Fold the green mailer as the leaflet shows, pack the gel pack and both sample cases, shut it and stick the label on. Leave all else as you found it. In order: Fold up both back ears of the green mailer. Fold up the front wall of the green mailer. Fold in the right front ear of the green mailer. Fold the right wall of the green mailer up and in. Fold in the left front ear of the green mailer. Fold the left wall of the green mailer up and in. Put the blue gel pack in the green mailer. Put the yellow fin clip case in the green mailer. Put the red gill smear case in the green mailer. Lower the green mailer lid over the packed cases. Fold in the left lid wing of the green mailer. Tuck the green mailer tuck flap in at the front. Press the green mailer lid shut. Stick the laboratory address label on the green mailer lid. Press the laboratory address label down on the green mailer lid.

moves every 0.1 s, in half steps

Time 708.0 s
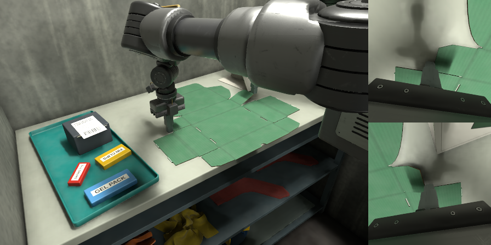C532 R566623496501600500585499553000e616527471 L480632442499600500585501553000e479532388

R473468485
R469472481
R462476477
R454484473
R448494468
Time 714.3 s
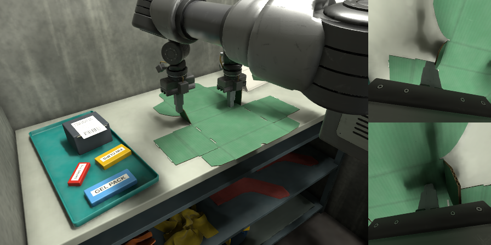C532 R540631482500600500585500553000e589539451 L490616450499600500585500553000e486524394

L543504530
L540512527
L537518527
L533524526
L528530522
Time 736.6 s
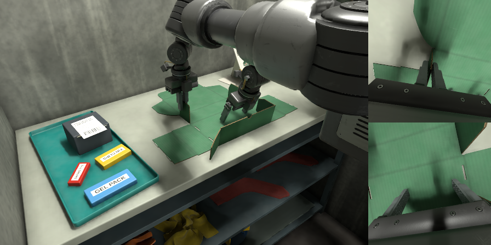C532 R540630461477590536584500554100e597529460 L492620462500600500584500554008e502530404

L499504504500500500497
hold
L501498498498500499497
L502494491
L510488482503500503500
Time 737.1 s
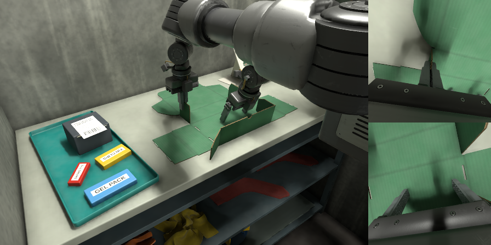C532 R540630461477591536584500554100e597529460 L493620461499600501584500554003e500530403

L515484473509500505500
L522482466515500507500
L526486461518502510505
L530490460519502511500
L532498457519504511500e456488462
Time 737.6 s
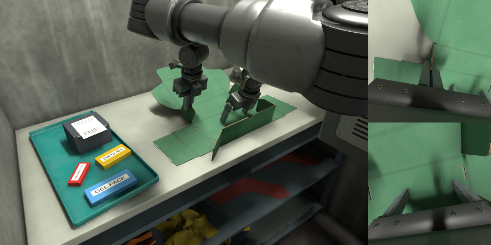C532 R540630460477591535583500555100e598528460 L497616453486597520583501555003e483524391

L532508457521504513500e470498474
L531518458521504513500e479508482
L529526461518504510500e485518490
L526534464513504506500e491524492
L523538470506504502505
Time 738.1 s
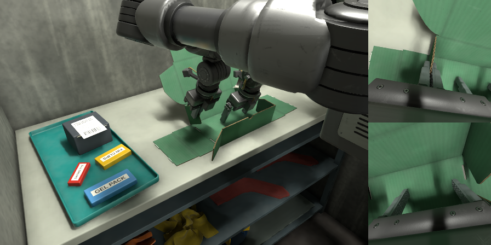C532 R540630460477591535583500555100e598529460 L503619443475589538583500555003e478525387

L520538477
L512530486
hold
R502528504 L503514503
hold
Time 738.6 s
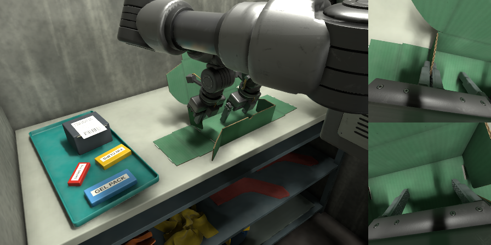C532 R540630460477591535583500555100e598529460 L505622441475589538584500555003e478528387

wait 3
L500512503497502497504
hold
L503514500
L504518498
L505522497
L507524495
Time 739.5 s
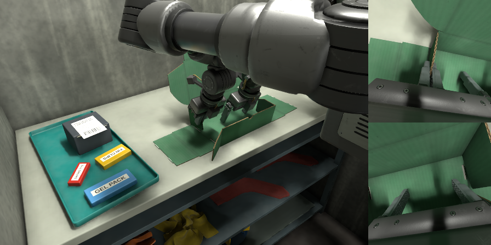C532 R540630460477591535583500555100e598529460 L506623440475589539584500555003e478529387

L507526495
L505524497
L504520501
L503516503
hold
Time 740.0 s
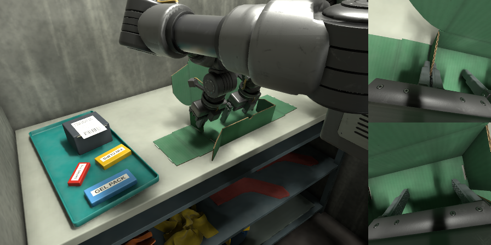C532 R540630460477591535583500555100e598529460 L507624439475589538584500555003e478530387

hold
R502482504497504497476 L502512504495502496490
R500434506
R499394507 L500512503497502497500
R509388508
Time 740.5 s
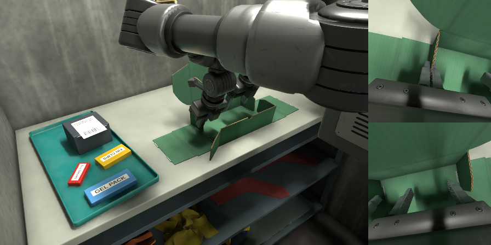C532 R540615461478591535584500554076e599520461 L507625439475589538584500554002e478530387

R539416526496502499500 L501514498500500500500
R570448548493500496500e576446540 L503516497503500503500
R591482560490500494500 L503518497505500504500
R598496564490500494500 L503518497505500504500
R599502565488500492500 L501520498503502503500
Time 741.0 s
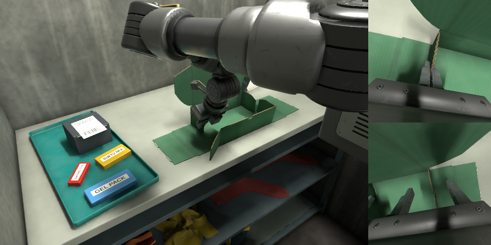C532 R560606474481594529584500554076e618508470 L507626439471585544584500554002e479532388

R599502565491500492500 L501520498502502501500
R598504564490500494500e598492527 L500524497
R598504564490498494500 L500530497
R598502567490500494500
R597504566490500494500 L500530497500502500500
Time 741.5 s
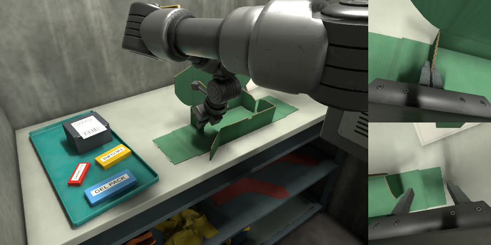C532 R586606490486597520584500554076e644507478 L507626439471584545584500554002e479533388

R594504566489500491500e588516508
R591512563489498491500
R569546549485498490500
R543584532479500487500
R518608516479500484500
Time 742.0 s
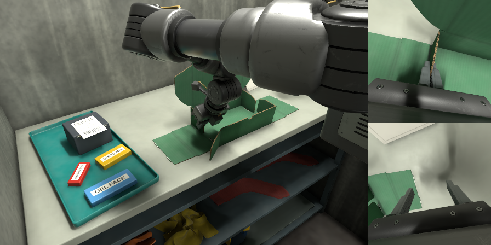C532 R604617502495600506583501555076e657515480 L507626439470584546584500554002e479533388

R503608505481498486500
R496572502488498492500
hold
hold
R499502502
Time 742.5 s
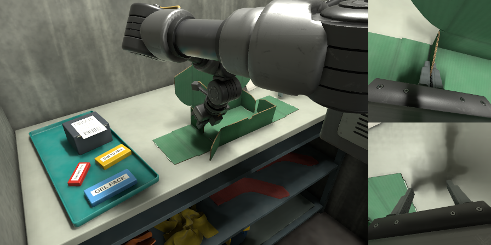C532 R604629502500600499583500556076e649525480 L507626439470584546584500554002e479533388

hold
hold
hold
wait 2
R504508490498504499500 L500530497498502496500
R507514480501508498500 L500530497500502494500
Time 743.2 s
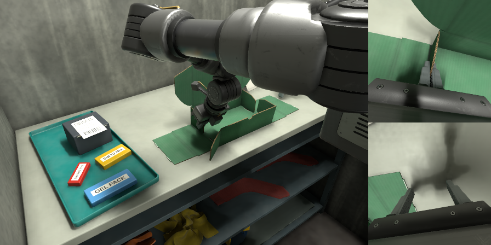C532 R605630500500600499584500555076e650525480 L507626439471584546584499554002e479533388

R503518484 L500530497501502493500
R494516495500502500500 L500530497501502493500
R489512498
R489508498
R486506495
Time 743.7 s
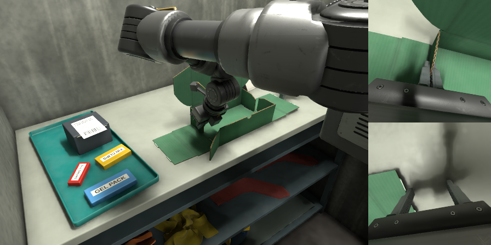C532 R605632498500600500585500553076e651527480 L507626439472584547584497554002e477534386

R484506494
R486504495 L500530497498502496500
R487502497
R487498497
R487492497
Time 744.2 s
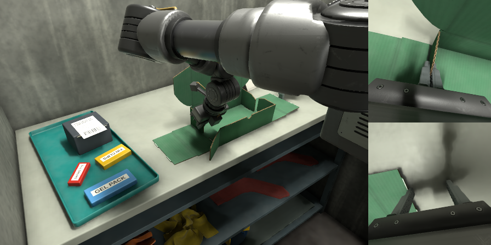C532 R604631497501600500585499553075e650527480 L507626439472584547584497554002e477534386

R486486498 L501530498497502497500
R484482497
R483476496 L501530498496502499500
R483470496
R478464494 L500530497496502499500
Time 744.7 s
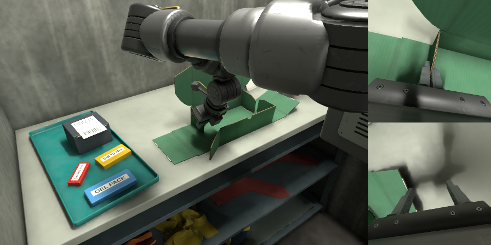C532 R602625496501600500585499553075e650523480 L507626439471584546584499554002e478534387

R475458492e491466498
R471452491 L500530497496502499500
R468448488
R461442484
R452434479
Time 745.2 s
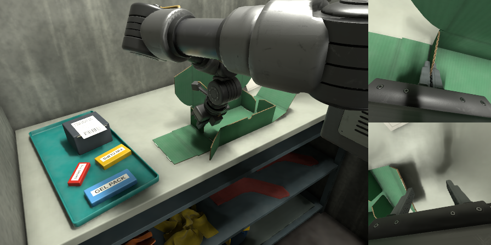C532 R596611492501600500585500553076e648514479 L507626439470584546584500554002e479533388

R440434472509500505500
R430438465519500511500 L501530498
R422452459525500517500
R415464455527500518500e461472487
R413484453525500517500e439482484
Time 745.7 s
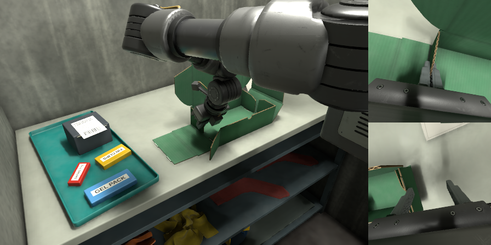C532 R578598482489598519585500553076e641505477 L507626439470584546584500554002e479533388

R412500452524500515500
R414516452519500511500
R422528456515500507500
R438530467
R455530479 L500530497
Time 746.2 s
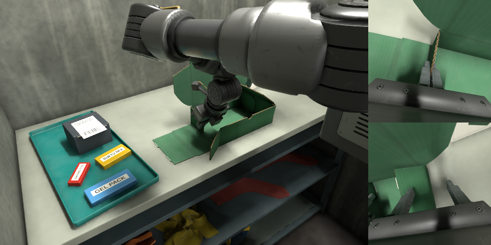C532 R560601470481593532585499552076e622507472 L507626439470584546584500554002e479533388

R468536488
R480546493
R487550497
R492552501
R499552504
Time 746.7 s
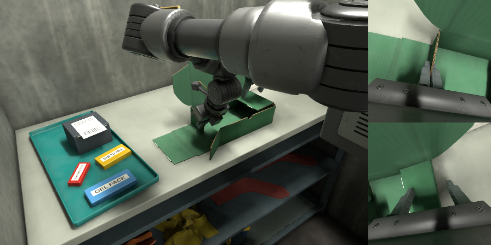C532 R557612468481593532585500552076e616515471 L507626439470584546584500554002e479533388

R509552511e506530505
R520552517e512526508
R524548518e518530510
R518534516e515522507
hold
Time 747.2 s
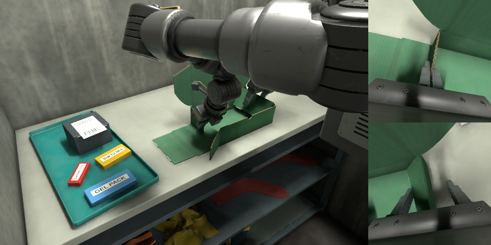C532 R560621470480593531585501553077e618522472 L507626439470584546584500554002e479533388

hold
R502506507 L501530498
hold
R502518504503500497460 L501528498
R497540500510500495460 L500520500
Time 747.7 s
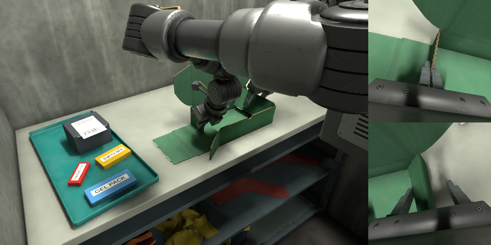C532 R560622470480592533585499553074e618523472 L507626439470584546584500554002e479534388

R496546499512500495460 L499514502
R496528502508500494460 L497508503
R499508504503500497460 L496504505497500497500
R500504506501500498462
R505502507
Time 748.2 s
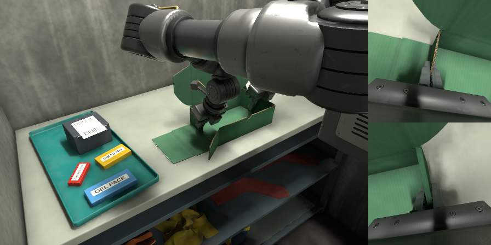C532 R559627469482592536585496553010e614526470 L506626440471584545584500554002e479533388

R502500504
R502500504
hold
hold
hold
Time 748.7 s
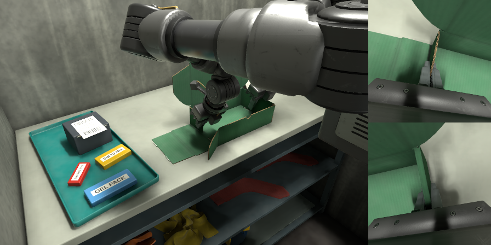C532 R559626469481592535585497553009e615526471 L506626440471584545584499555002e478533387

R499514504504502495506
R497524503
R497528503
R499532502505502494506
R499540502
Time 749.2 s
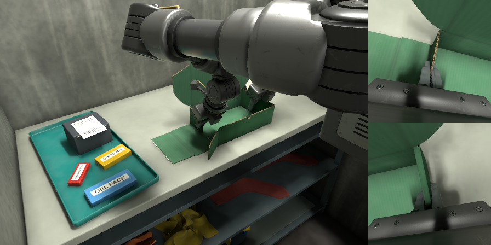C532 R559627470481591535585497553010e615527471 L506626440470584545584500555002e479533388

R499544502504502495506
R497546503
R497544503507500498506
hold
hold
